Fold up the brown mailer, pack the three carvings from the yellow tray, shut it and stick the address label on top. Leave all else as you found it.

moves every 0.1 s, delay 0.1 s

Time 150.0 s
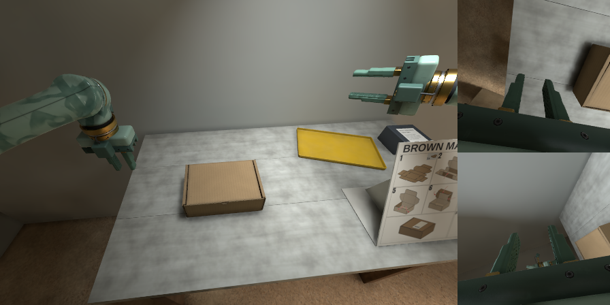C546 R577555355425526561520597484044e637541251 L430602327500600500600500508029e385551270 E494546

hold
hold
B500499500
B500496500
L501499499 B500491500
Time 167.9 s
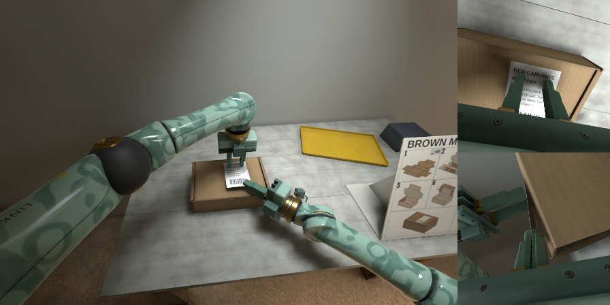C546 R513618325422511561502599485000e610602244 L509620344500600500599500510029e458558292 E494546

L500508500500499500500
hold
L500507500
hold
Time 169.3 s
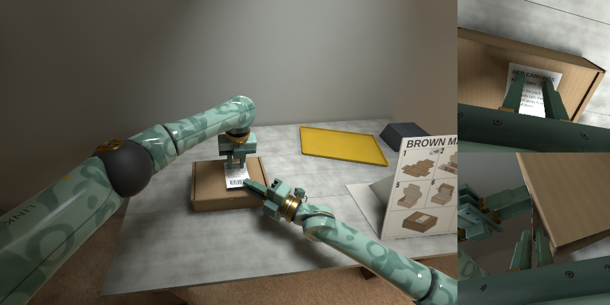C546 R513618326422511561502599485008e610602245 L509621345500600501599500511029e458560293 E494546

R507498491
R514495485
R519492481
R524488480500500500506 L500504499
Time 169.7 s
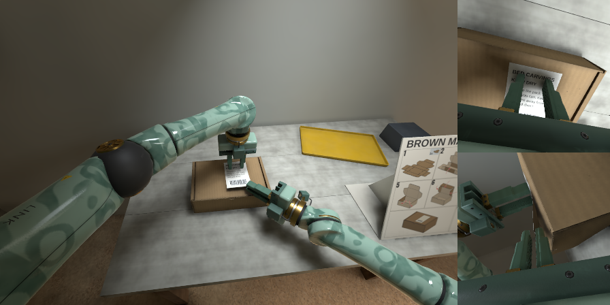C546 R516617322422511561502599485008e613600241 L509621345500600501599500511029e458560293 E494546

R530482481499500499500 L500496499
R533476481499500496530 L500489496
R533471483498499490500 L501486487
R531470486497499486523 L502491480
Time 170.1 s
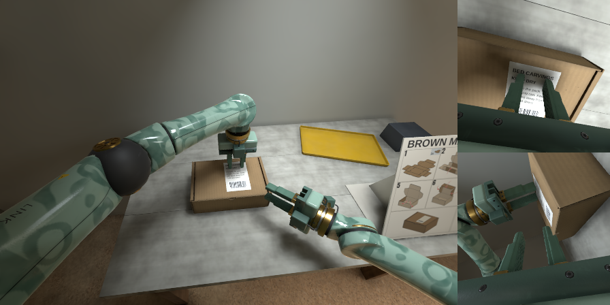C546 R529609313422514561505598483043e624588231 L509619343500600500599500511029e457559292 E494546

R526473490496499485500 L501499481
R519479493497499488500 L501505485
R510489497499500494500 L501509492
L501510497
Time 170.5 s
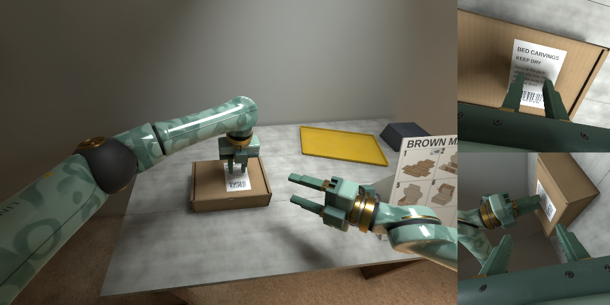C546 R540598308426533559525594479066e635569230 L509618336500600500599500511029e450560293 E494546

R500499500 L500509499
R500499500 L499506500
L499503500
L500500499
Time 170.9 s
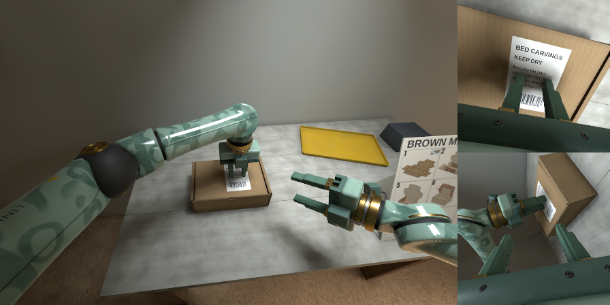C546 R541597308427534559526594479066e636568229 L510621336500600500599500511029e451561293 E494546

L500494499500500500500
L500488496
L501487487
L502491479
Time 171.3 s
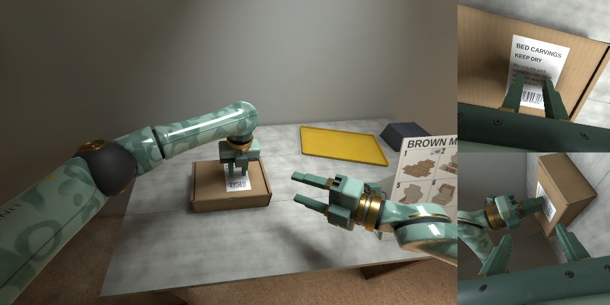C546 R541598308427534559526594479066e636568229 L510619335500600500599500511029e450560293 E494546

L502499479
L501505484500500500500
L501509491
L500509497
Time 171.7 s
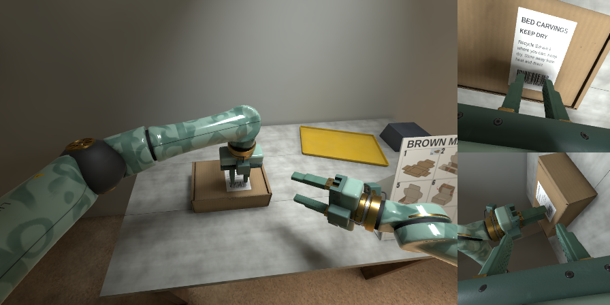C546 R541598308427534559526594479066e636568229 L510618327500600500599500511029e445560294 E494546

L500509499
L500507500
L500503500
hold
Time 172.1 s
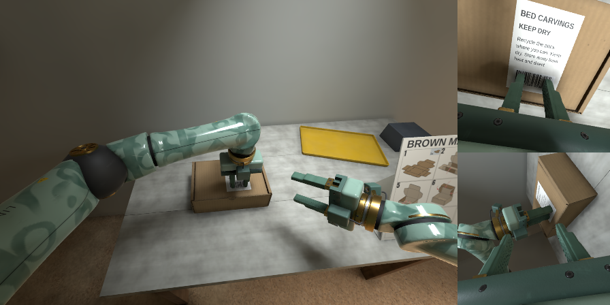C546 R541598308427534559526594479066e636568229 L511622326500600500599500511029e445563293 E494546

hold
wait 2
R499500500
hold
hold
